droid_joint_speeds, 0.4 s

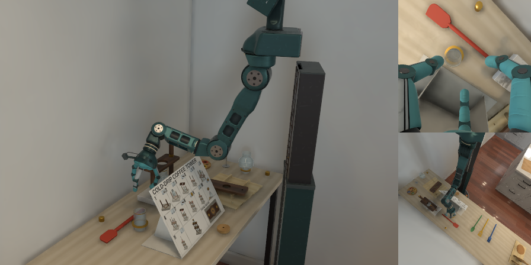R joints 7 17 89 42 -89 96, 536 20 205, 22 1 -97, -20 -98 -5, 79, tips 0 -48 153, 41 24 153, -41 24 153. Torso joints 811. Base. Camera 82 1689 1094, 12 -93 -35, -99 -14 3

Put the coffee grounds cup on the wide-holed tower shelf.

[-0.12, 0.11, -0.61, -0.01, 0.22, -0.35, 0.47, 0.000, 0.000, 0.000, 0.000, 0.000, 0.000, 0.000, 0.000, 0.000, 0.000, 0.000, 0.000, 0.000]
